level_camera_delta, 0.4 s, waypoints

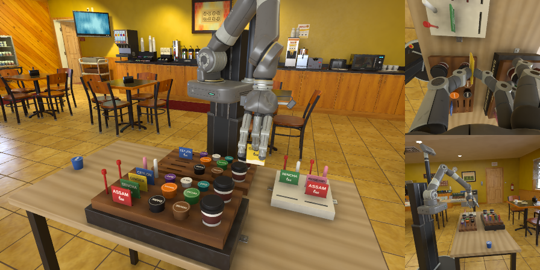R 181 298 705, -3 99 -11, -36 -11 -92, 0, tips 0 -13 176, 30 95 176, 0 10 178, -30 95 176. Base. Camera 478, 0 36 93, 100 -1 0

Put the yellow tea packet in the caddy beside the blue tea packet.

R374500578501500501501t500507497i500499500m500489495r500500500 B500500500
